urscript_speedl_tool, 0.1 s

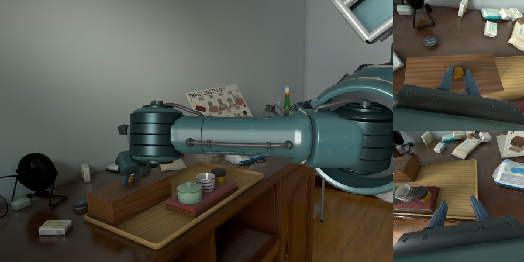R 178 336 1113, -70 64 31, 40 0 92, 54. L -204 345 934, -40 73 55, 81 0 58, 25. Base. Camera 438, -1 22 97, 100 4 0

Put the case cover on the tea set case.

speedl(in_tool([0.000, 0.000, 0.000, 0.00, 0.00, 0.00]), a=5) # right
rq_move(131) # right
speedl(in_tool([0.069, 0.002, -0.073, 0.00, 0.00, 0.00]), a=5) # left
rq_move(220) # left
set_base([0.000, 0.000, 0.00])
